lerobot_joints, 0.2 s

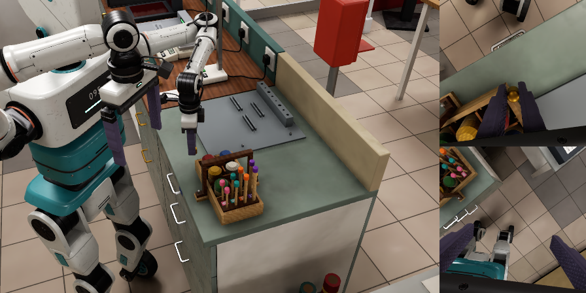R joints 152 25 -123 82 -37 100 -135, 411 -158 422, 0 0 -100, 0 -100 0, 128. L joints 98 57 -103 134 88 -83 103, 320 209 84, -1 1 -100, -44 90 1, 19. Torso joints 400. Base. Camera 905 -733 1024, -35 68 -64, 89 45 -1
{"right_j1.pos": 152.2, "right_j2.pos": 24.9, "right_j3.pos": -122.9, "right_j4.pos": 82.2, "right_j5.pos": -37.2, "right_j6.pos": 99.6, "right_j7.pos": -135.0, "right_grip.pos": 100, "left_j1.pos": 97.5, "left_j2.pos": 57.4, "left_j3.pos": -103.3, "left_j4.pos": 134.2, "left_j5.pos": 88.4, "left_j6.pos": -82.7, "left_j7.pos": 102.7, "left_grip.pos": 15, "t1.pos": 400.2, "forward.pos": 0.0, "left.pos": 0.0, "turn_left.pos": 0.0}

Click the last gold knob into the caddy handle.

{"right_j1.pos": 152.2, "right_j2.pos": 24.9, "right_j3.pos": -122.8, "right_j4.pos": 81.7, "right_j5.pos": -37.1, "right_j6.pos": 99.9, "right_j7.pos": -135.2, "right_grip.pos": 100, "left_j1.pos": 96.9, "left_j2.pos": 47.0, "left_j3.pos": -101.8, "left_j4.pos": 129.5, "left_j5.pos": 89.4, "left_j6.pos": -81.5, "left_j7.pos": 117.6, "left_grip.pos": 0, "t1.pos": 398.1, "forward.pos": 0.0, "left.pos": 0.0, "turn_left.pos": 0.0}
